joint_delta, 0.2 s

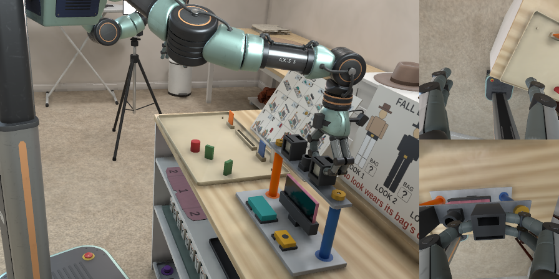R joints 11 67 53 64 -85 75, 369 -738 208, -1 -2 -100, -33 -95 2, 42, tips 0 -30 130, 12 28 131, -12 28 131. L joints 32 -8 83 -7 -115 91, 567 183 217, 0 0 -100, 0 -100 0, 126, tips 0 75 145, 12 -74 147, -12 -74 147. Torso joints 846. Base. Camera -381 -1241 643, 58 71 -41, 79 -60 8

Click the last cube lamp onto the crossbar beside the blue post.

R501495495495504497485t500523486i500480493m500480493 L500500501500500500500 B500500500
